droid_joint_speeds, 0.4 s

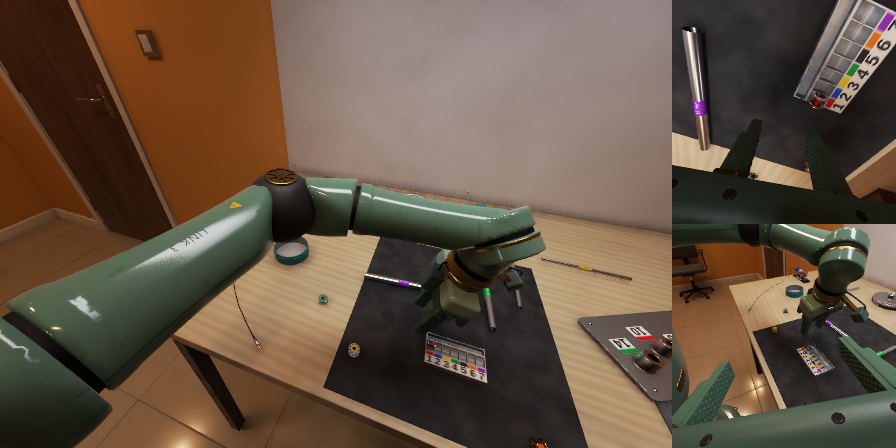R joints 16 42 22 142 -101 94 -65, 372 -189 216, 27 90 -34, 96 -21 19, 110. L joints 102 4 -96 76 -137 126 -48, 523 35 59, -4 31 -95, -97 -24 -4, 46. Torso joints 224. Base. Camera 195 40 471, 72 37 -59, 46 -89 0

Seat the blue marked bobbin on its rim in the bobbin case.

[0.00, 0.00, 0.00, 0.00, 0.00, 0.00, 0.00, 0.00, -0.19, 0.60, 0.34, 0.29, -0.05, -0.35, 0.40, 0.58, 0.000, 0.000, 0.000, 0.000]
